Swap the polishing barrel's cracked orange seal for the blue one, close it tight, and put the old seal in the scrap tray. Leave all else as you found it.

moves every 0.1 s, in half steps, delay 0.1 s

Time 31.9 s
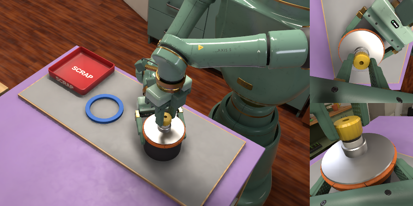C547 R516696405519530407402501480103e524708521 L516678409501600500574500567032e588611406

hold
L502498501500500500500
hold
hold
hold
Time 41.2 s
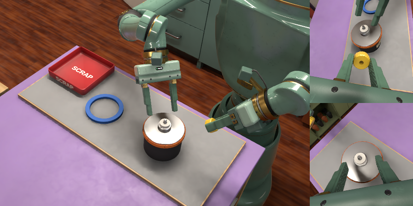C547 R515674412518575437404500472057e489672506 L543667396434573516559538571032e651617377

R502498501
hold
hold
hold
R506508489500500500490e499498494
R511520479e500496490
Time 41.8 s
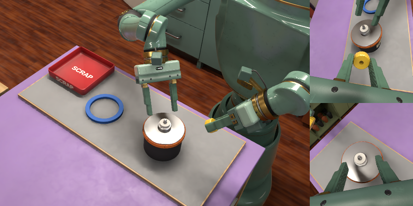C547 R515674412518575437404500472057e489672506 L543667396434573516559538571032e651617377

R512526474e507502488
R513528477 L502498501
R509526489
R502518497
R500508500
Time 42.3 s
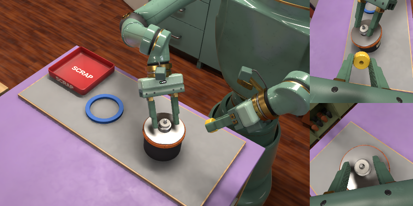C547 R517681406518575437404500472047e491673503 L543667396434573516559538571032e651617377

R502502501
hold
hold
R499500502500500500460
R500500500500500500460
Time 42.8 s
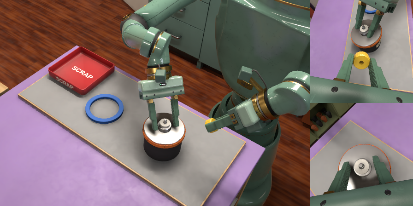C547 R517682406518575437404500472047e492674503 L543667396434573516559538571032e651617377

R500498500500500500461
hold
hold
R502498501
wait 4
R500496503
hold
hold
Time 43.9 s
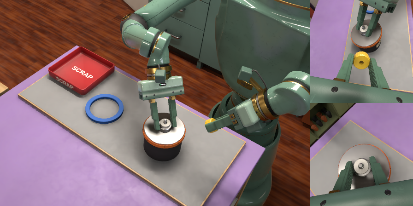C547 R517682406518575437404500472035e491674503 L543667396434573516559538571032e651617377

hold
R500482500
R500466500
R502456501
R502452501
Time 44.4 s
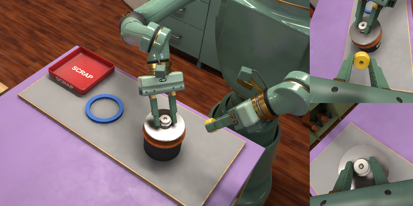C547 R517678406518576437404500472035e491672502 L543667396434573516559538571032e651617377

R500450507
R497452518
R492470544
R485490569
R482500579501498498500e483516568
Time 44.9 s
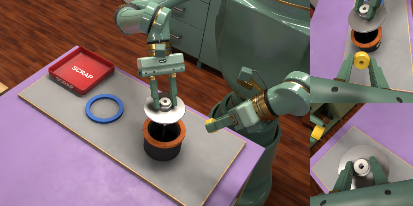C547 R516667413518575437404499472035e487665504 L543667396434573516559538571032e651617377

R481502581
R484504581501498498500
R484506581500498500500
R483516578
R485530569
